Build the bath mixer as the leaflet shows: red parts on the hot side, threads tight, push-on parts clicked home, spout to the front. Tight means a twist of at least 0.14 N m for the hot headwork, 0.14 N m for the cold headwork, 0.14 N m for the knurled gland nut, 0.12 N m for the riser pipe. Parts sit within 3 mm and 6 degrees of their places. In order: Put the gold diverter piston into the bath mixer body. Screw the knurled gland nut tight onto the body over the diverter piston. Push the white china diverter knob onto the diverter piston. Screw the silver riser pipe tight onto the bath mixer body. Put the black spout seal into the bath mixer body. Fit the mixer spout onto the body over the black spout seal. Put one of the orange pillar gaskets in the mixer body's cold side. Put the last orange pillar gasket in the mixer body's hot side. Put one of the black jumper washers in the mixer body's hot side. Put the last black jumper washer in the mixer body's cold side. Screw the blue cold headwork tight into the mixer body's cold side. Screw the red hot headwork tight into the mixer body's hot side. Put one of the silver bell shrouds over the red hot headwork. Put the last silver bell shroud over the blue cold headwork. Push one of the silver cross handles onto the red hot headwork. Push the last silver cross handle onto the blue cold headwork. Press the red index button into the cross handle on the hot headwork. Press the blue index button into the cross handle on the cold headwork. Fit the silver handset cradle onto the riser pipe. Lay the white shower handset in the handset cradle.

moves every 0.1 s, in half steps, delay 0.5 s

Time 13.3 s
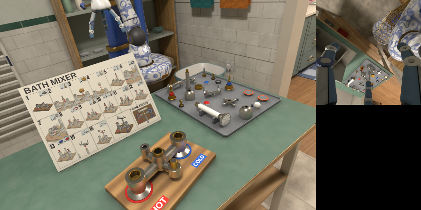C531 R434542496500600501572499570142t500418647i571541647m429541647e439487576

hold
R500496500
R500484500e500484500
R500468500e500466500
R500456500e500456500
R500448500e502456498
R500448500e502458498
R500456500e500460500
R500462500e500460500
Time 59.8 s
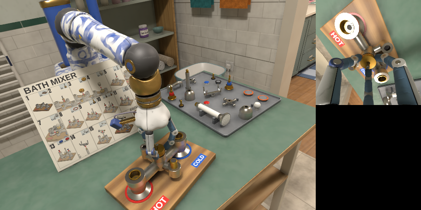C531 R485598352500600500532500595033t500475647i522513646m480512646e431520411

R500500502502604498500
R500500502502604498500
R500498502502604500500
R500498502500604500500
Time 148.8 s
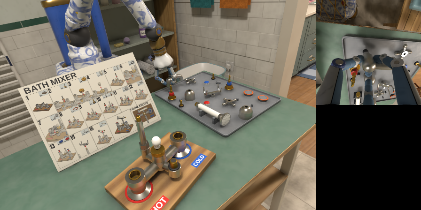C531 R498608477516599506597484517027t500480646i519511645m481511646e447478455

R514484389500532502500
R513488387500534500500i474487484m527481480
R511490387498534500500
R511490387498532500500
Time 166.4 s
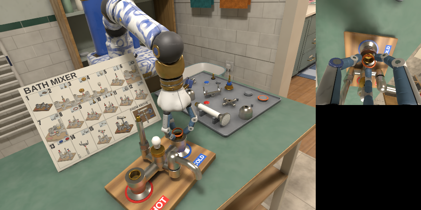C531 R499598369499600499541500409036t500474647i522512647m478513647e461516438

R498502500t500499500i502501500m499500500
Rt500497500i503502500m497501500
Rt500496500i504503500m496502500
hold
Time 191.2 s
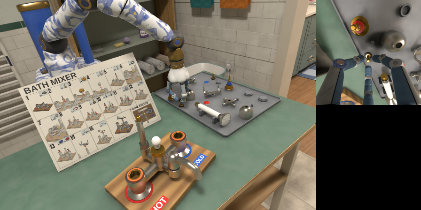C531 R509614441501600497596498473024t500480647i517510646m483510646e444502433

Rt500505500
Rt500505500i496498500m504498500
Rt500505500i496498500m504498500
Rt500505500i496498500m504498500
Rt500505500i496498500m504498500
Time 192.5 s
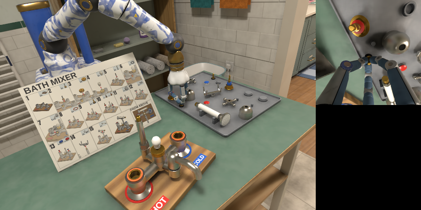C531 R508615441501600497596498473005t500491648i510506647m491505647e444503433

R500484500
R500472500
R500468500
R500470500
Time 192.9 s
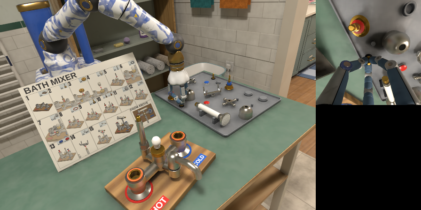C531 R508616441501600497596498473004t500491647i510505647m491505646e444503433

R500482500500500502500
hold
hold
hold
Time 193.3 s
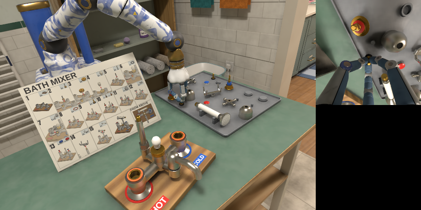C531 R508613441501600497596498473004t500491647i510505646m491505646e443501434

R495490475500510500500t500506497i493496496m506496497
R489478447500520500500t500509495i489494494m510494494
R484468422502530500500t500510495i488493493m511493493e469488468
R482464404502538500500t500510495e464488463
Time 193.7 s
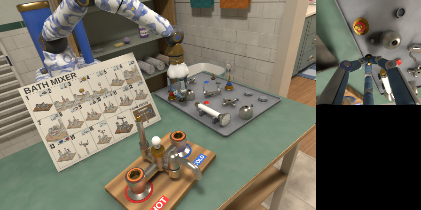C531 R509609441501600498596499473004t500491647i510506646m491505646e442499434

R480460394500542498500e464488467
R480460394500542500500m511494493
R478460394500544500500
R478460396502542500500
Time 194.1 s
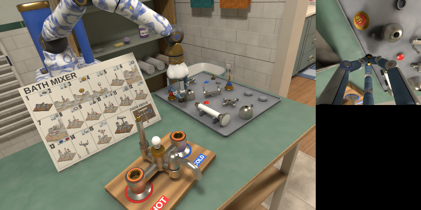C531 R508606436501600497594499466004t500492647i509505646m491505646e440498432

R478458396502542500500
R476460397500542500500
R473462397500542500500
R471460398500542500500
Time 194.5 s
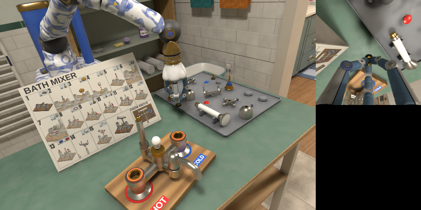C531 R503598414501600498580498440003t500492646i509505646m492505646e432496425

R468460396500542498500
R465460399498544498500
R459460402500544500500
R455458403500542500500
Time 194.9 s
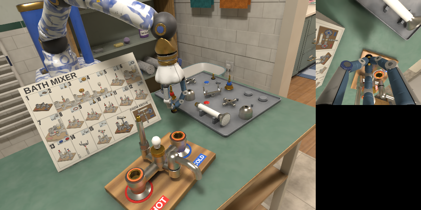C531 R498589392501600499556499417003t500492646i509505646m492505646e427496420

R447462405500542500500
R439468411498542500500
R436486417496540499500
R436512419495538495500
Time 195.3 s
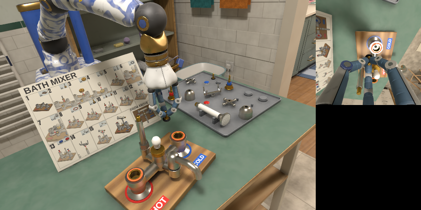C531 R491581370501600499527499404003t500492646i509505646m492505646e425500415

R453554442497528496500
R472584465500516500500
R489582486503508504500
R497564496503502504500
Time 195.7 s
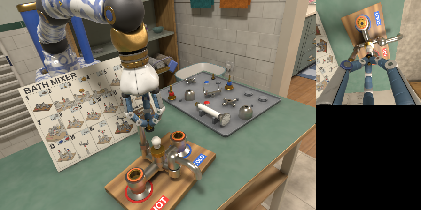C531 R480572349501600499495500400003t500493646i509505646m492505646e423508409

R502532500
R500512500500500502500
R500500500
hold
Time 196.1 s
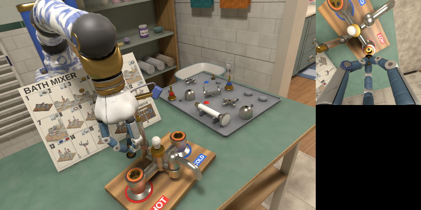C531 R469582337503600498474499403003t500493646i509505646m492505646e419515403

hold
R498506500499498496500
R498512500499498494500
R498514500
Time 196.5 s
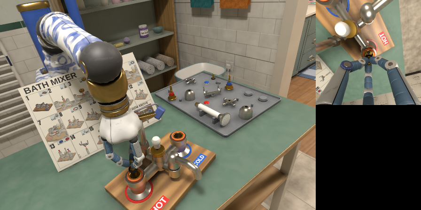C531 R469591336501600500473500404003t500493646i509505646m492505646e421522402

R500514500e491502496
R502512500e493506495
R500508500i487493492m511495494
R500506500
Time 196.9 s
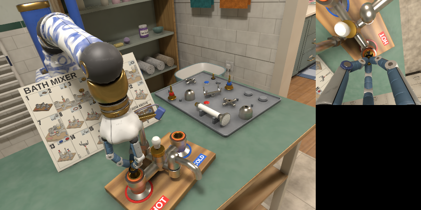C531 R469592336501600499473500404003t500493646i509505646m492505646e420521402

R500508500
R500514500
R500518502
R500516500
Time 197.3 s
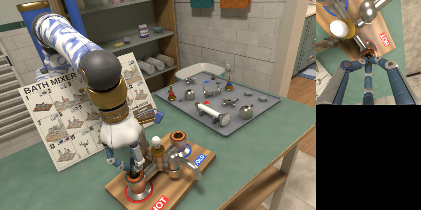C531 R469595336503600499474500404003t500493646i509505646m492505646e419520401

R500508500
R500502500
hold
hold
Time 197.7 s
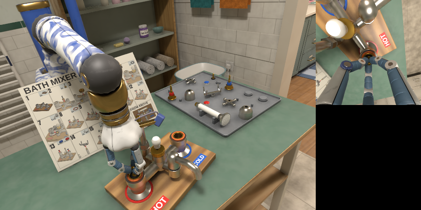C531 R469597336503600499473500404003t500493646i509505646m492505646e419521401

Rt500504498i493497497m506497497
Rt500501500i499500500m501500500
Rt500499500i501500500m499500500
Rt500498500i501500500m499501500
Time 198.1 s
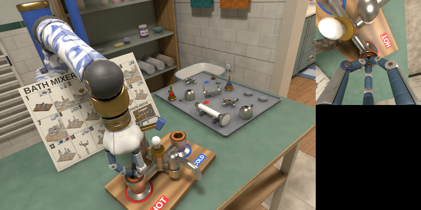C531 R469599336503600499473500404003t500493646i509505646m492505646e419522401

Rt500497499i502501499m498501499
Rt500496500i502501499m497501500
Rt500488500i508504499m491505500
Rt500481501i510506500m488507500
Rt500480501i508504501m486508501
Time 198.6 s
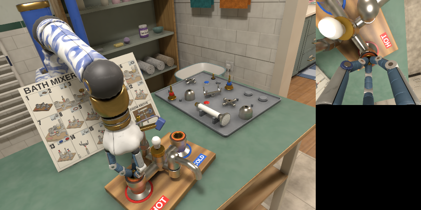C531 R469599336503600499473500404005t500492647i510506647m491506647e419522401

Rt500492501m487507501
Rt500501500
Rm499500501
Rt500503500m504498501
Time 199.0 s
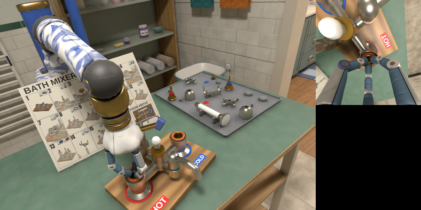C531 R469599336503600499473500404011t500489645i513508646m488507646e419522401

Rm505497500
Rm504498500
hold
R500486502
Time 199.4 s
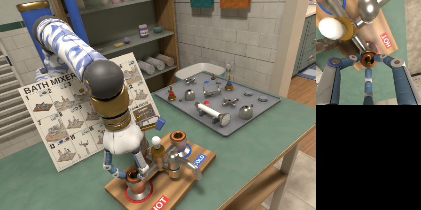C531 R469599336503600499473500404038t500473647i521512647m474515646e419522401

R503462504
R518440517
R544430536
R567438556
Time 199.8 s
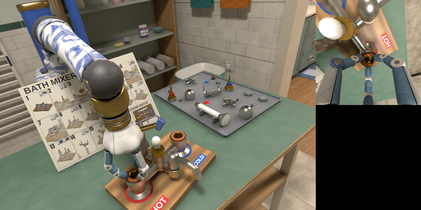C531 R469599336503600499473500404033t500476647i521512647m478513647e419522401

R580452569500500502500
R578462582
R568468590503500504500
R543474597
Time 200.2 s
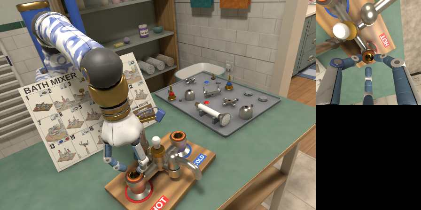C531 R471592338503600499473500404033t500476647i521512647m479512647e419518402

R513488601502500502500
R492512589e472430524
R489548557
R496566527502500502500
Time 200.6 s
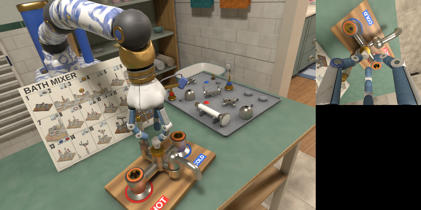C531 R487581352502600499473499404033t500476647i521512647m479512647e427512409

R498562511
R498542502
R498518500
hold
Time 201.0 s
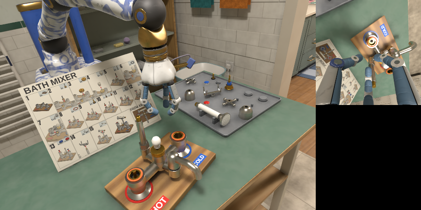C531 R491579372500600499473499404033t500476647i521512647m479512647e426497417

hold
hold
B500505500
B500515500
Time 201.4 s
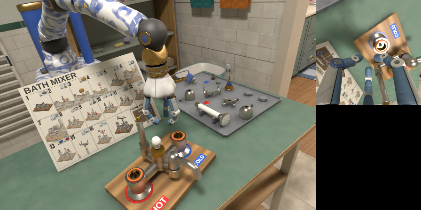C531 R491591376499600500473500404033t500476647i521512647m479512647e427499416

B500526499
B499534499
B499540499
B500545499
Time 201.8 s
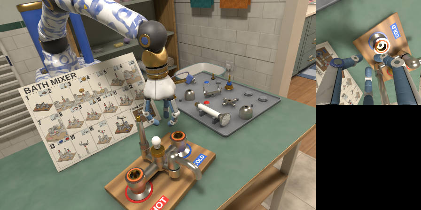C531 R491592376500600500473500404033t500476647i521512647m479512647e427499416

B500545499
B499542499
B499536500
B500529500
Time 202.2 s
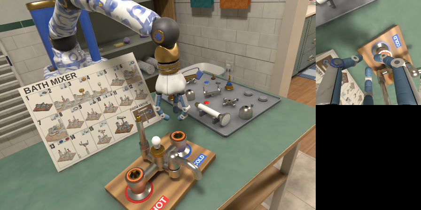C531 R500592383500600500473500404033t500476647i521512647m479512647e435499422

B500519500
hold
hold
hold
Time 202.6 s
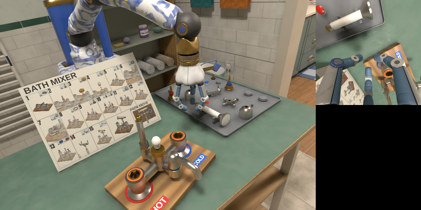C531 R515592394500600500473500404033t500476647i521512647m479512647e450499433

hold
hold
hold
hold
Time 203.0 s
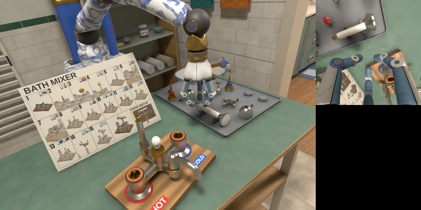C531 R521592398500600500473500404033t500476647i521512647m479512647e457499438

hold
R509502525500504500500t500503500i497499500m503498500
R519506551500508500500t500503499i496498498m504497498
R527510580500510500500t500511496i486492494m514492494
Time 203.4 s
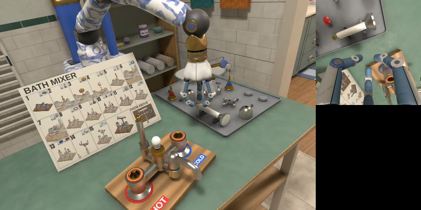C531 R521592397500600500473500404033t500476647i521512647m479512647e457499438

R534512597500514500500t500501499i498499499m502499499
R539514608500516500500t500507497i491495496m509495496
R539512610500516500500t500497502i505503503m495503503
R537512609502516500500t500501500i498499500m502499500
R537512609502516500500t500505498i493496497m507496497
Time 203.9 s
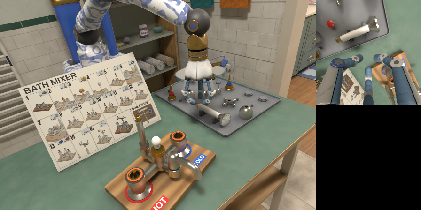C531 R523592403500600500470500405028t500478646i519511647m481511647e458498440

R539514610500516500500t500498502i504502502m496502502e530500545
R540516612500516500500
R539514608500514498500
R539512610502514498500
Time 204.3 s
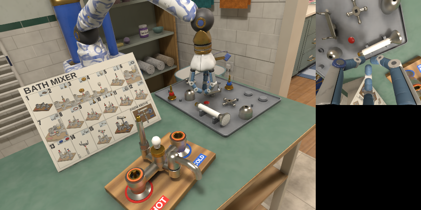C531 R531595425499600500460499409013t500484644i512507643m488507643e464494450

R537512611502516500500t500499500
R539514608500516500500
R539516610500516500500
R537514611502516500500
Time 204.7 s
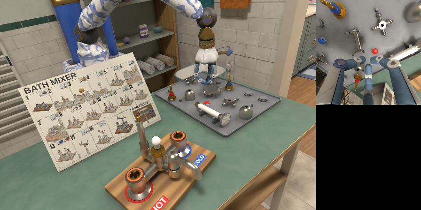C531 R539599449499600500449499414017t500482646i514508645m486508645e471493461

R536516605502514498500
R532520595500514498500
R525524570500510500500
R515526544500506500500
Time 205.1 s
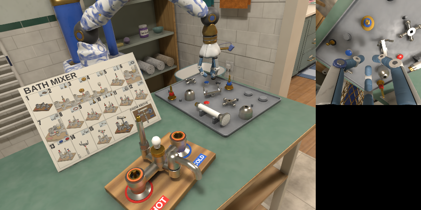C531 R548602473499600500439500421024t500480647i517510647m483510647e479496474

R506516519
hold
R500500498502500498500
hold
